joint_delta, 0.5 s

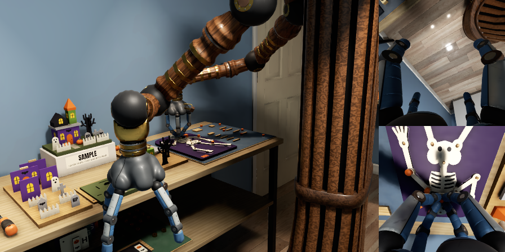R joints 48 61 -96 85 61 -82 8, 706 -267 57, 0 0 -100, 84 54 0, 10, tips 0 -15 178, 14 0 178, 0 15 178, -15 0 178. L joints -2 51 105 127 -50 -102 -35, 217 618 127, 0 0 -100, 0 -100 0, 195, tips 0 110 179, 110 0 179, 0 -110 179, -110 0 179. Torso joints 482. Base. Camera -286 1164 559, 52 -81 -26, -85 -53 -4

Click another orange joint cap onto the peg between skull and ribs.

R498494498491495507496507t500496500i503500500m500503500r497500500 B500500500
